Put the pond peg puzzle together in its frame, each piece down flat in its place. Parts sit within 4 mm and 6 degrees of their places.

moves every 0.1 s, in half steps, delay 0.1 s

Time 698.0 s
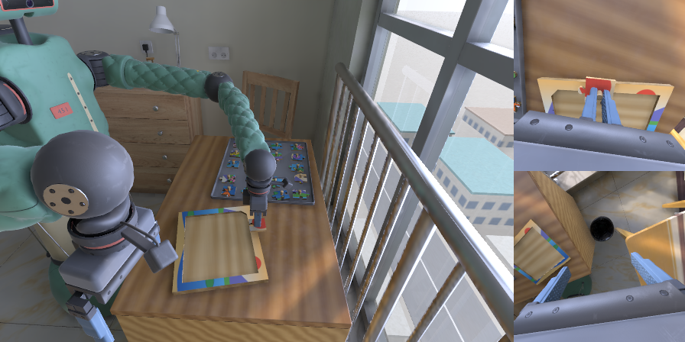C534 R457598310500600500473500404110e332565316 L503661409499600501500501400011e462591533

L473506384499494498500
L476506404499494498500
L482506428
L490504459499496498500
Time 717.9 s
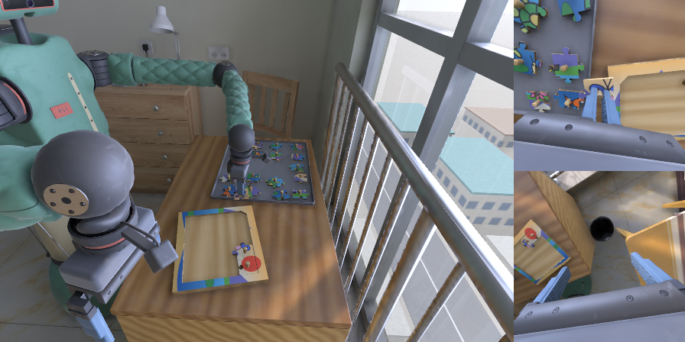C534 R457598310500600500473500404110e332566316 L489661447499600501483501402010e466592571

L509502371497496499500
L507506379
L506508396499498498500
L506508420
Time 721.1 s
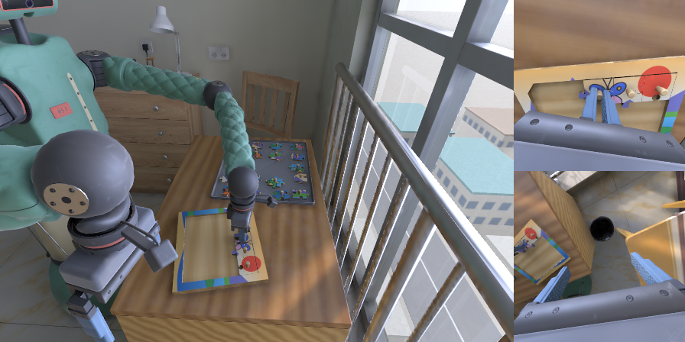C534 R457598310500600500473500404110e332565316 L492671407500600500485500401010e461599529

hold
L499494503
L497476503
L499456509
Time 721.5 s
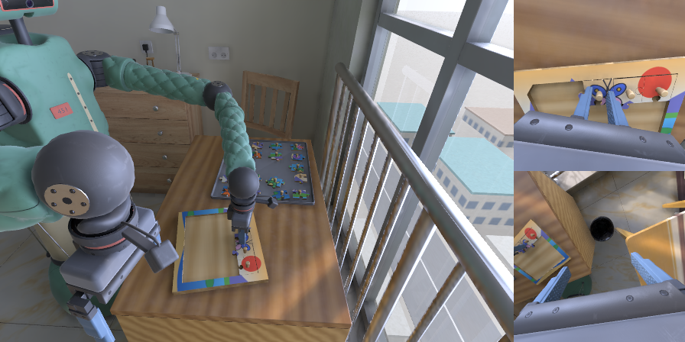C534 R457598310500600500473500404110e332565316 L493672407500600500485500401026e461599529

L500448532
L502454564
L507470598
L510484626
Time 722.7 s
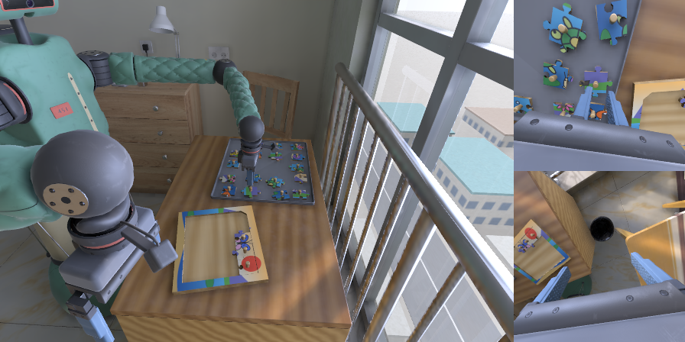C534 R457598310500600500473500404110e332566316 L498661471500600500485500401026e462593593

L509498641e465496605
L509498641500498500500e458500605
L510498638e455504598
L510498636e454500590
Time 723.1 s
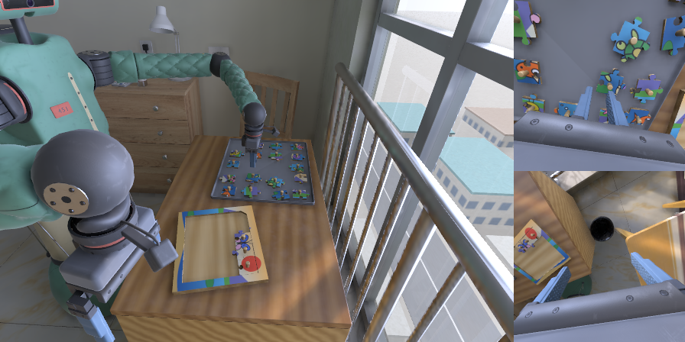C534 R457598311500600500473500404110e332565316 L500661501500600500486500401026e454591619

L510500643e447498593
L510500643e446500584
L510504638e443502579
L507516631e446506569
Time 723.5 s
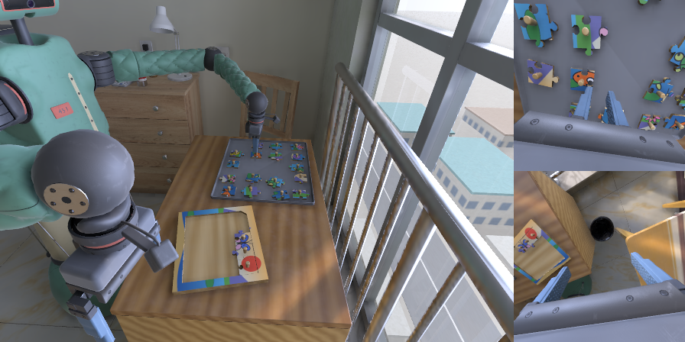C534 R457598311500600500473500404110e332566316 L502661531500600500486500401026e441590642

L508516615
L508516596
L505512561
L501506534
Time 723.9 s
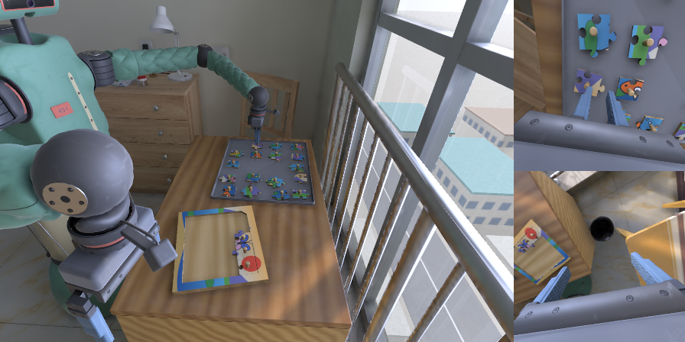C534 R457598311500600500473500404110e332566316 L504665556500600500486500401026e429591656

hold
hold
hold
L499504503
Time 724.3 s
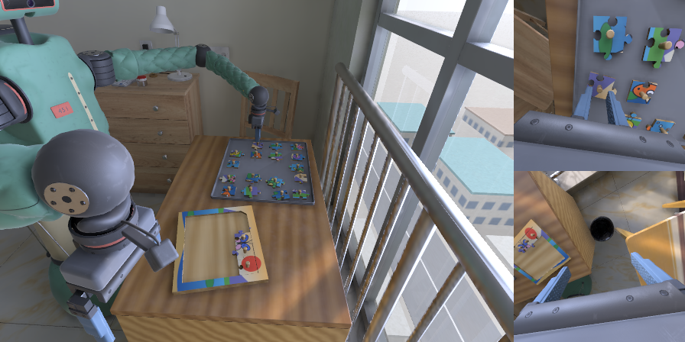C534 R457598311500600500473500404110e332566316 L505666560500600500486500401026e426591658

L499514507
L499522507
L498522505
L499518503
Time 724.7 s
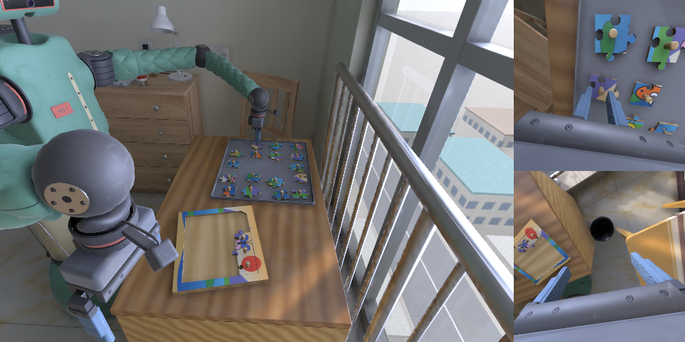C534 R457598311500600500473500404110e332566316 L505669561500600500486500401026e426592659

L499512503
L498504501500500500474
hold
hold
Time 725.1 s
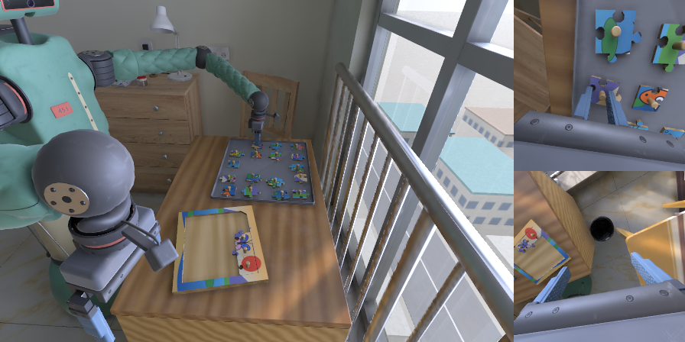C534 R457598311500600500473500404110e332566316 L505672561500600500486500401026e426593658

hold
hold
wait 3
L499476498500498500500
L499456492500494500500
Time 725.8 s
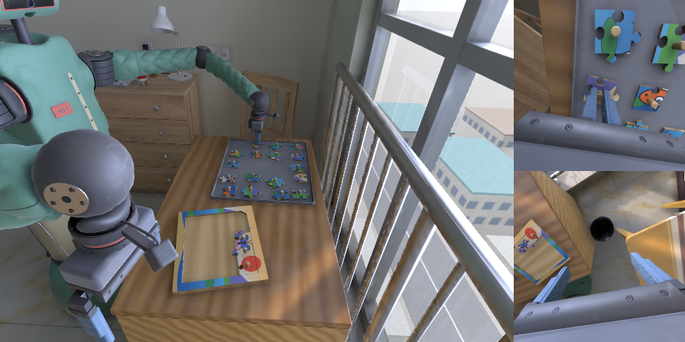C534 R457598311500600500473500404110e332566316 L505672561500600500486500401010e426593658

L494446464500474500500
L489452431500450500500
L489466399500430500500
L488482380500416500500e568504418
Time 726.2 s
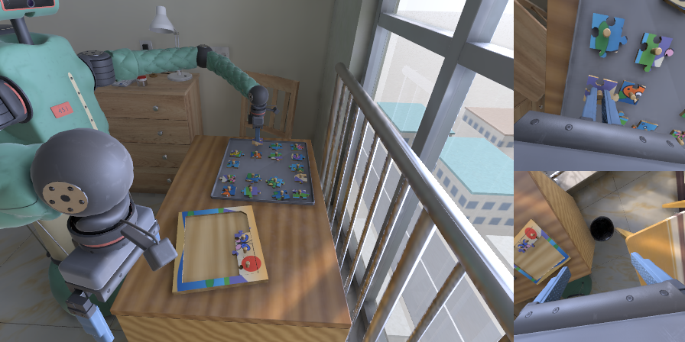C534 R457598311500600500473500404110e332566316 L504663553500600500505500400010e430591655

L486494374500412500500e567504415
L484496375499410498500e566510407
L485496377500410500500e562510404
L484496375498408501500
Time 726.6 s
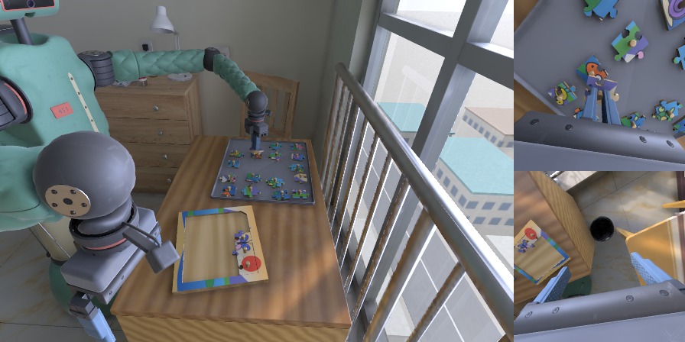C534 R457598310500600500473500404110e332566316 L501661526500600501564500423010e443592638

L487496376499408498500
L486498374499408498500
L485498372499408498500
L486498374500410500500e543516381
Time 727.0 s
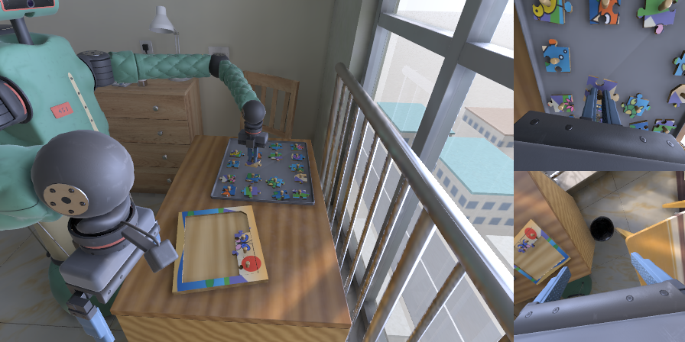C534 R457598310500600500473500404110e332566316 L498661499500600500598500481010e454594617

L486498379498410501500e538512379
L485496377499408498500
L485496377499408498500
L486496374499410498500
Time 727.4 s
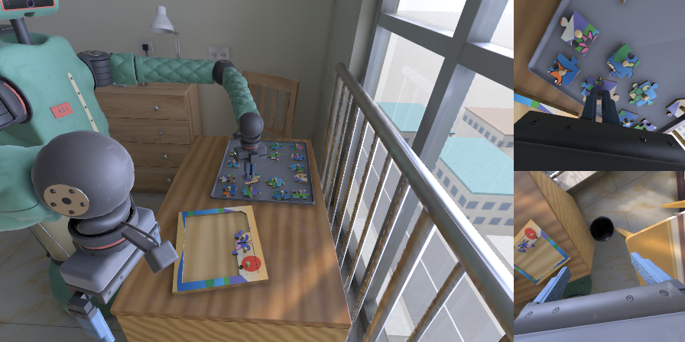C534 R457598310500600500473500404110e332566316 L496661472499600500588500547010e462595593

L486498374500408500500
L485500372500408500500
L485502377499410498500
L486506385499416498500
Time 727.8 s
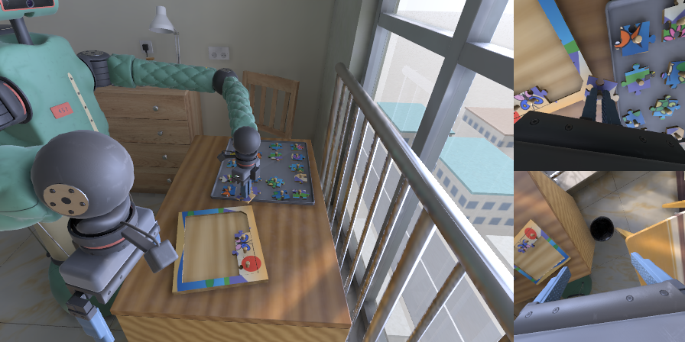C534 R457598310500600500473500404110e332566316 L493661444499600501540500592010e465598567

L489506403499428498500
L492506428499444498500
L494504459497466499500
L496502484497486499500
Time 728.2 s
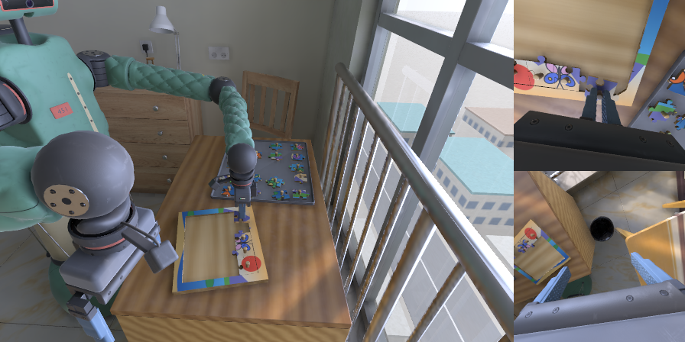C534 R457598310500600500473500404110e332565316 L491663422500600501488499599010e464601547

L499498498
L498498501500498500500
hold
hold
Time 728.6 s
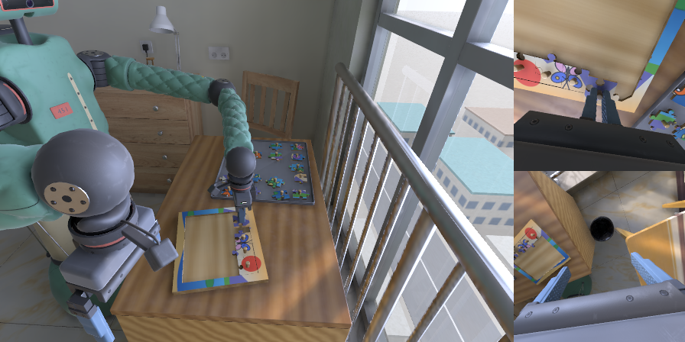C534 R457598311500600500473500404110e332565316 L490664420500600500481500598010e464602544

hold
hold
L500494504
hold
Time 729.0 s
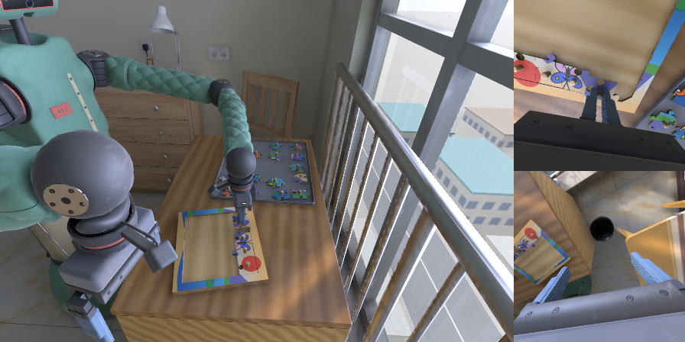C534 R457598310500600500473500404110e332565316 L490664420500600500481500598010e464602544

hold
hold
L497502503
L499514503
L499520503
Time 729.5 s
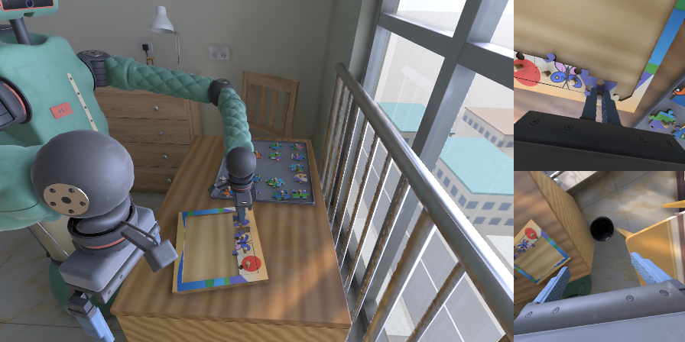C534 R457598310500600500473500404110e332565316 L490664420500600500481500598010e464602545

L498518501
L498512501
hold
L499500503
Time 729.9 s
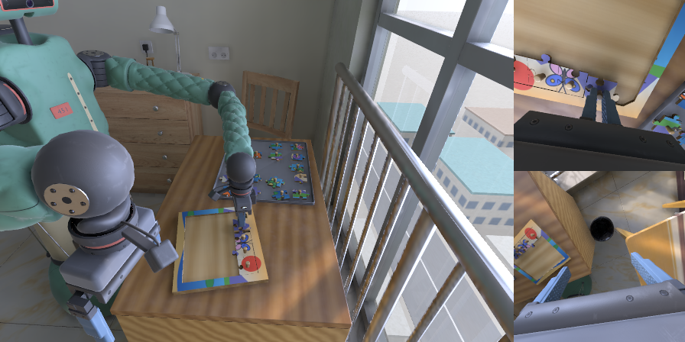C534 R457598310500600500473500404110e332565316 L490669420500600500481500598010e463604544

hold
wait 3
L498498501
L498502501
L498506501
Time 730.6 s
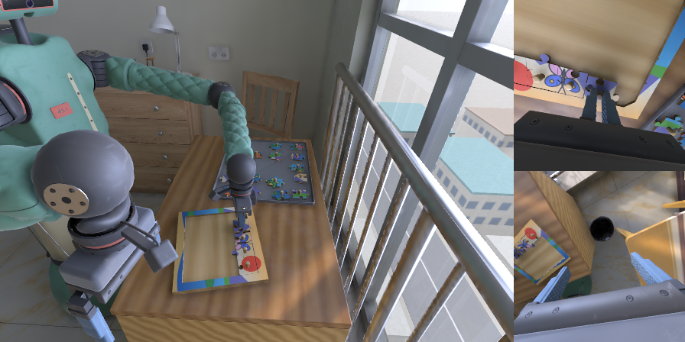C534 R457598310500600500473500404110e332565316 L490669420500600500481500598010e463604544

L498506501
L499506503
L497504503
hold
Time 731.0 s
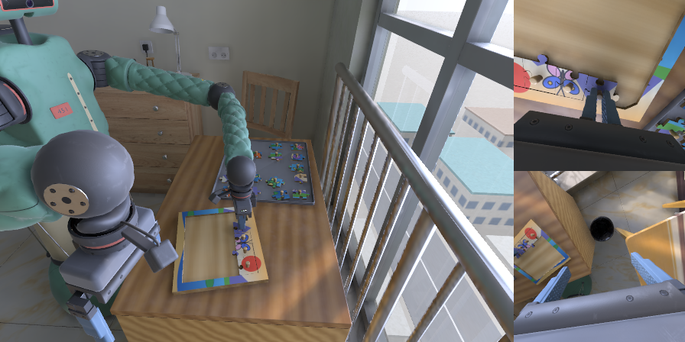C534 R457598310500600500473500404110e332565316 L491671420500600500481500598010e463605544

hold
hold
L498498501500500500516
hold
hold
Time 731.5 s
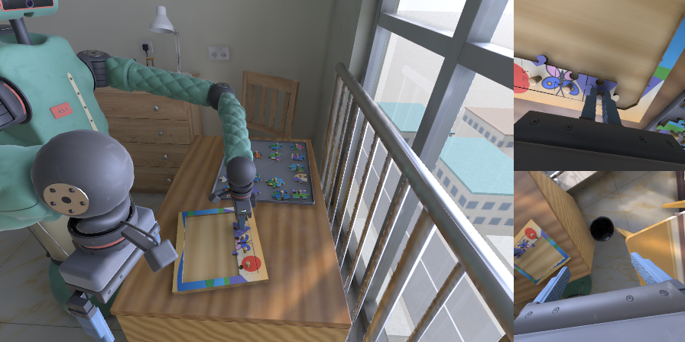C534 R457598310500600500473500404110e332565316 L490671420500600500481500598023e463605544

hold
L499486503
L500466504
L509452516
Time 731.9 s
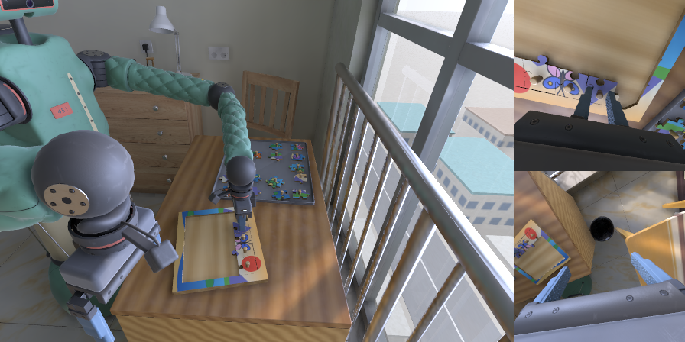C534 R457598310500600500473500404110e332565316 L490670420500600500481500598026e463605544

L526450537
L550460564
L568478589
L582492607
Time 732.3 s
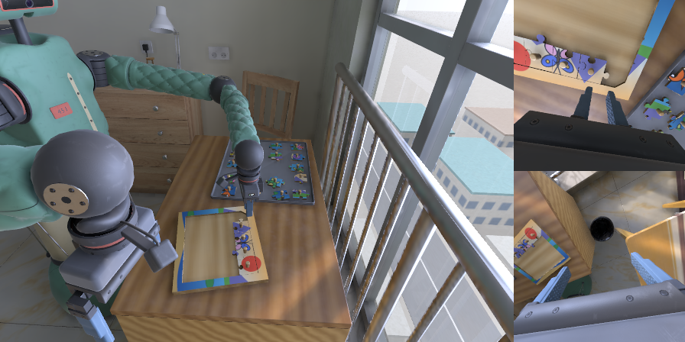C534 R457598310500600500473500404110e332565316 L498661429500600500481500598026e464600550

L585496610
L586496612
L582496607
L583498609
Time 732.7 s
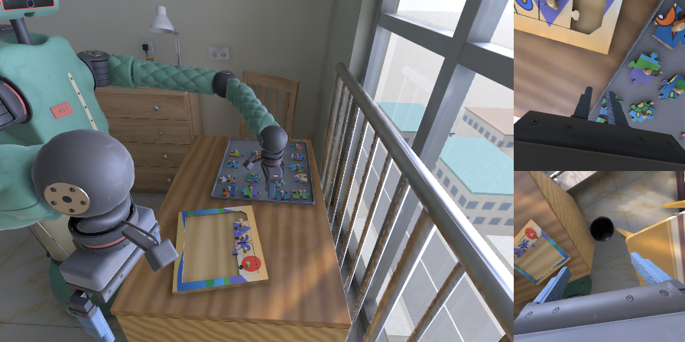C534 R457598311500600500473500404110e332565316 L516661453500600500481500598026e465599567

L586498612
L583504609
L582510607
L577514600
